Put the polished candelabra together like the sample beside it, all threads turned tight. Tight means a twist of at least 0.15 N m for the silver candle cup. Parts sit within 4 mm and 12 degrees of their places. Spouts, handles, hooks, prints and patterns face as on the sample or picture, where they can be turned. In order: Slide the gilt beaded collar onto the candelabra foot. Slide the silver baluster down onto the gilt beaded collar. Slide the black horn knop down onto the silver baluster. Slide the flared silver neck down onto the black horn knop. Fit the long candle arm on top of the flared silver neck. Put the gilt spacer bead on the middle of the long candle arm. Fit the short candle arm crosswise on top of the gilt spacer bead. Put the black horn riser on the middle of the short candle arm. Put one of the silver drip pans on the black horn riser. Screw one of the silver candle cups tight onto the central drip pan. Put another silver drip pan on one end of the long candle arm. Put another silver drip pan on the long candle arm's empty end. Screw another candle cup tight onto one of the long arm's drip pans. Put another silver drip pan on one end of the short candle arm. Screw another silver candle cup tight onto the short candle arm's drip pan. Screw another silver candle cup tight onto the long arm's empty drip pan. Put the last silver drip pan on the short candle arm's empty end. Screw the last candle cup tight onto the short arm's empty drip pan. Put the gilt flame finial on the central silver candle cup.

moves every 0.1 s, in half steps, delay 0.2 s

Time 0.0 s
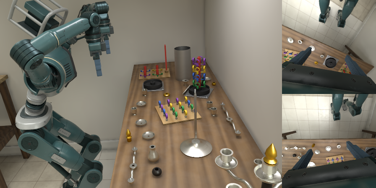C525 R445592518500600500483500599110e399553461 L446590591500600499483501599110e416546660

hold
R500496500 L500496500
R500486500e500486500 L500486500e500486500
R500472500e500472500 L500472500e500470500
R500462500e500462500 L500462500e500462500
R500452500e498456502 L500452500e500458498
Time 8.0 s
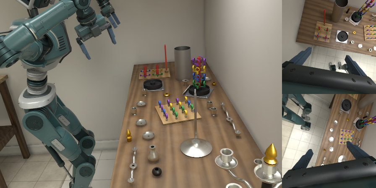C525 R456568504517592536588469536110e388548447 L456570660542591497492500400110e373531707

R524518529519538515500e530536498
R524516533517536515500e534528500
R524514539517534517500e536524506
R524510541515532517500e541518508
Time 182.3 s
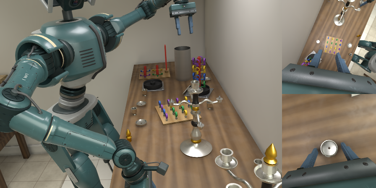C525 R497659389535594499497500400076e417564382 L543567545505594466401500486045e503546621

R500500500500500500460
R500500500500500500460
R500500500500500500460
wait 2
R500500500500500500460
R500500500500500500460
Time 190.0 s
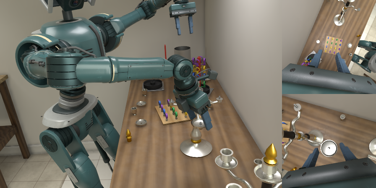C525 R537613429530594516547500412068e451548395 L543567545505594466401500486045e503546621

R457460521
R450478537
R439490554e471478490
R430498566e473478492
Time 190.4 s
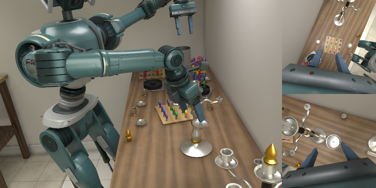C525 R529606433530594516547500412076e445544392 L543567545505594466401500486045e503546621

R426500570e482486495
R426504572502500502500e488486499
R428508576
R430514578
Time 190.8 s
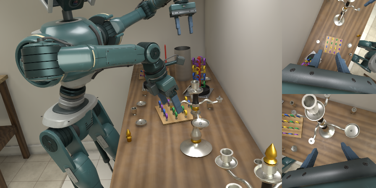C525 R513606448531594516547499412076e440540391 L543567545505594466401500486045e503546621

R437522580
R445532581
R455542583
R463550582500500502500e575508550
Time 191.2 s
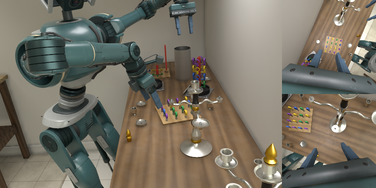C525 R499610466531594516547499412076e446538395 L543567545505594466401500486045e503546621

R471558580e579518555
R476562578e580534561
R480564577e576546564
R482566577e572554574
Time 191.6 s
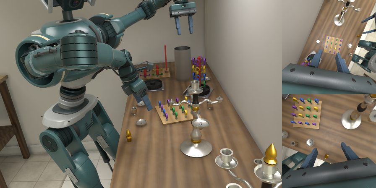C525 R492623485531594516547499412076e463543407 L543567545505594466401500486045e503546621

R482566577500500502500
R482564577
R482562573
R484556569
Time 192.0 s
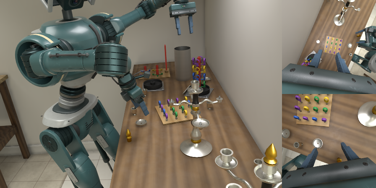C525 R488638502530594515547500412076e477556425 L543567545505594466401500486045e503546621

R489544553e521538557
R492530535e512522539
R497514516e505512516
hold
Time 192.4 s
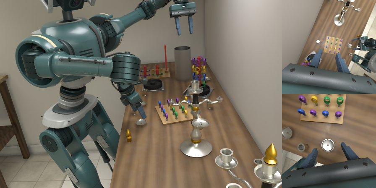C525 R486648514530594516547500412076e482566438 L543567545505594466401500486045e503547621

R500500500
hold
hold
hold
hold
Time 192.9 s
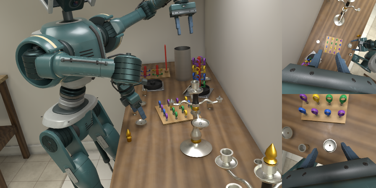C525 R486648515530594516547500412076e483566438 L543567545505594466401500486045e503547621

R504522502
R506542502
R504542502
R502532502
R500524500
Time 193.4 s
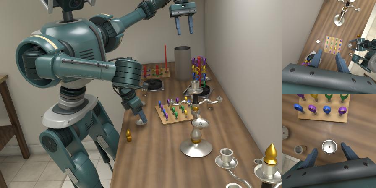C525 R487655515530594516547500412076e482571439 L543567545505594466401500486045e503547621

R500518500
R500510500
hold
hold
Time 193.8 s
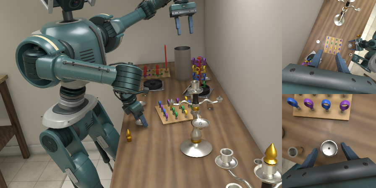C525 R487659515530594516547500412076e482574440 L543567545505594466401500486045e503547621

R500500500500500500460
R500500500500500500460
R500500500500500500460
R500500500500500500460
R500500500500500500460
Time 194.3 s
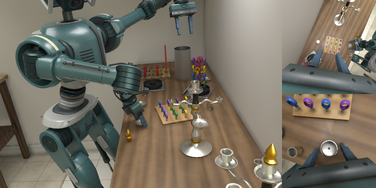C525 R487659515530594516547500412060e482574440 L543567545505594466401500486045e503547621

R500500500500500500490
R500500500500500500490
R500500500500500500490
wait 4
R506474496e502476496
R514446491e503452484
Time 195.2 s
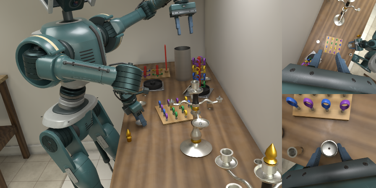C525 R487659515530594516547500412053e482574440 L543567545505594466401500486045e503547621

R523440487e501446476
R533444480
R548440471
R560438462
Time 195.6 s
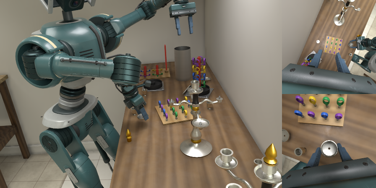C525 R492647512530594516547500412053e482564435 L543567545505594466401500486045e503547621

R566436460
R568432458500500498500e478442459
R568432458
R568432458
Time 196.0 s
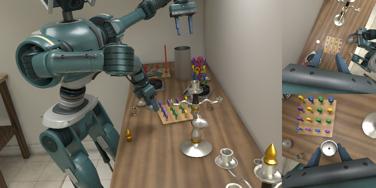C525 R505632503530594516547500412053e478552426 L543567545505594466401500486045e503546621

R568432458
R568432458
R566436460500500498500
R560440464
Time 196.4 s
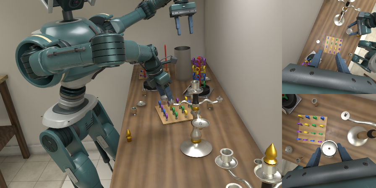C525 R520617494530594516547500412053e473544420 L543567545505594466401500486045e503546621

R546454471
R531470480
R518484491
hold
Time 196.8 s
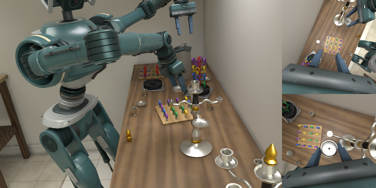C525 R531607487530594516547500412053e471542418 L543567545505594466401500486045e503546621

hold
hold
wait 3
R521506509
R539510518
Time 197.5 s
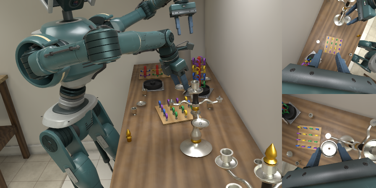C525 R531606487530594516547500412053e471542418 L543567545505594466401500486045e503546621

R543510520
R537510516
R525512511
R512516505
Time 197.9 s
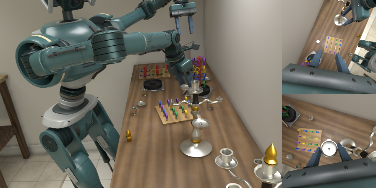C525 R539608491530594516547500412053e476545425 L543567545505594466401500486045e503546621

R504516502
R502514500
R500508500
hold
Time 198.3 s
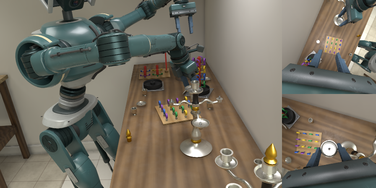C525 R541611492530594516547500412053e477547426 L543567545505594466401500486045e503546621

hold
R500506500
R500512500
hold
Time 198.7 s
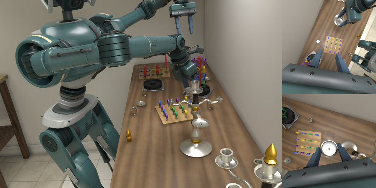C525 R541613492530594516547500412053e477547426 L543567545505594466401500486045e503546621

hold
R500500500500500500515
hold
hold
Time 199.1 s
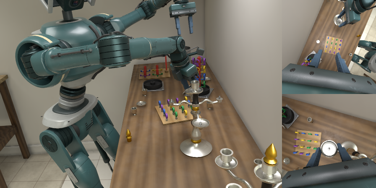C525 R541614492530594516547500412056e477548426 L543567545505594466401500486045e503546621

hold
hold
hold
R487474491e489474489 L512532497504490500508
R471448482500502500500e476460471 L526566492508478502500
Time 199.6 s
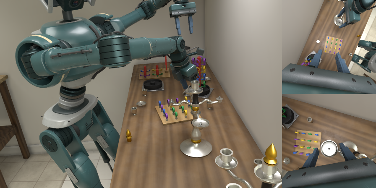C525 R541614492530594516547500412068e477548426 L543567545505594466401500486045e503546621

R458446468500506498500e468462460 L532586492510472503500
R448454459500510500500 L533592490512470503500
R437458448502516500500 L535596490512468503500e521510481
R430460440502518498500 L536596492512468503500e523506477
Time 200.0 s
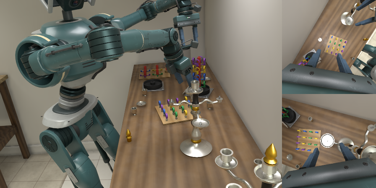C525 R533602485532594515543500410068e470539418 L550585543508596475406500467053e506549619

R426460434500520498500 L534596492510468503500
R428460432500520500500 L535596490510468505500
R434458430500520500500 L535596490510468507500
R440458425502520498500 L533596490510468507500
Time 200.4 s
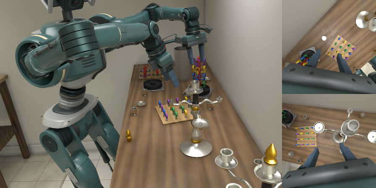C525 R517593471536593511530500404068e455533404 L558607541509599486417500444053e512552612

R445458419502520498500e409492449 L532596492510468507500
R453458413500520498500e409496457 L531594490508468508500
R463458410498520498500e414506463 L531592490508470508500
R472458405500520498500e418516469 L529584490506474508500
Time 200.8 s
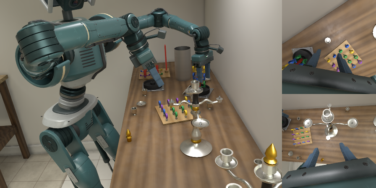C525 R505584453539592506515500401068e435531392 L565628539505600495433500426053e519557601

R478458403500520500500e426516476 L522564493504480506500
R480458403500520498500e431516482 L514542495502484502500
R483462407500520498500 L506520498502492500500
R485464413498518498500 L502506500
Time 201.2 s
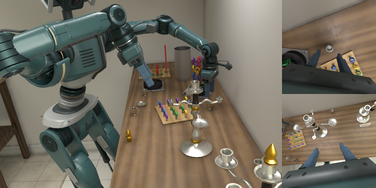C525 R499574432541591500499501400068e418535386 L570643537500600500447500415053e523564592

R490472432498514498500
R493480454498510498500
R497490476
hold
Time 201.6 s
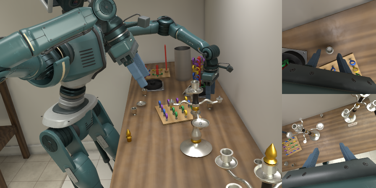C525 R496568417542591495488500401068e410538384 L570644537500600500447500415053e524564591

hold
hold
L498522500
L496544498
L496546498500500502500
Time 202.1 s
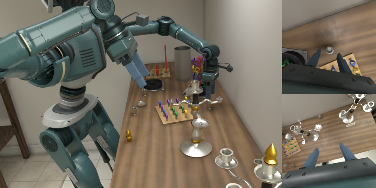C525 R496567416542590495488500401068e409538384 L570644537501600500447500415053e524565591

L498534500
L498524502
L500518500
L500512500
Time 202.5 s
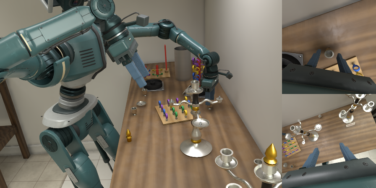C525 R496568416542590495488500401068e409538384 L569653537500600500447500415053e524569589

L500504500
hold
hold
L500498500500500500460
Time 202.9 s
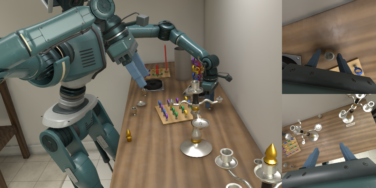C525 R496568416542590495488500401068e409538384 L569655537500600500447500415053e524570589

L500500500500500500460
L500500500500500500460
L500500500500500500460
hold
hold
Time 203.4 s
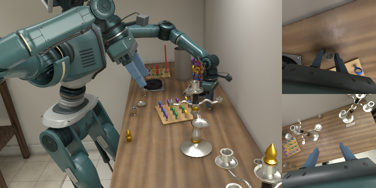C525 R496568416542590495488500401068e409538384 L569655537500600500447500415030e524570589

hold
hold
L500472496
L496444492
L491436486500494500500
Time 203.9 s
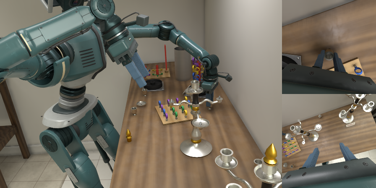C525 R496568416542590495488500401068e409538384 L569653536500600500447500415028e524569589

L487436483500484500500e500464506
L483430475500476500500
L476424467500470500500
L474420463500466500500
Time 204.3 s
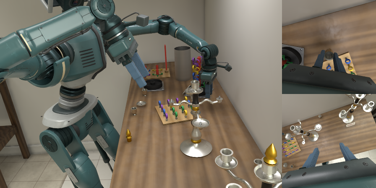C525 R496568416542590495488500401068e409539384 L566638533500600500457500410028e524561591

L474418461500466500500
L474418461500466500500
L474418461500464500500
L469420458500464500500
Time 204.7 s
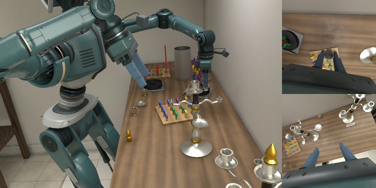C525 R496568416542590495488500401068e409539384 L561620524500600500482500402028e524553590

L467426454500466500500
L461438444500466500500e502462466
L454452435500464500500e503464456
L450470429500464500500e505476450
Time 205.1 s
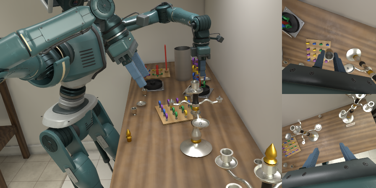C525 R496568416542590495488500401068e409539384 L553604514500600500509500400028e524545584

L448488427498466500500e505482446
L450504429498466500500e505492444
L454512433500468500500e505500442
L465514450500476500500e501500456
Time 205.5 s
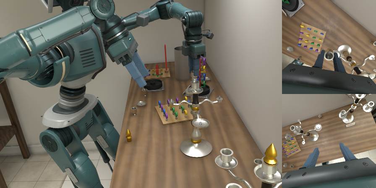C525 R496568416542590495488500401068e409538384 L541600498500600500535500406028e526541572

L476510465498484500500
L489504483
hold
L500500502
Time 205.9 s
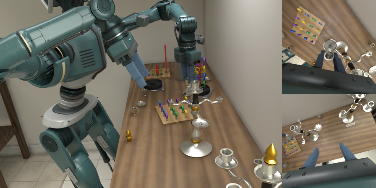C525 R496568416542590495488500401068e409539384 L536602489500600500547500412028e526541564

hold
hold
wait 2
L512508505
L523518511
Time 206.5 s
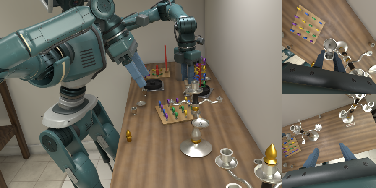C525 R496568416542590495488500401068e409539384 L536602490500600499547500412028e526541565

L519522509
L510520503
L502516500
L500512498
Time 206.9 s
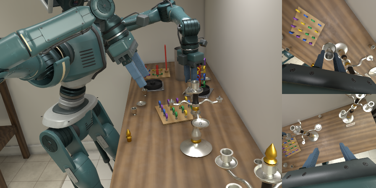C525 R496568416542590495488500401068e409539384 L539606491500600499547500412028e526544566

L500512498
hold
hold
L498506500
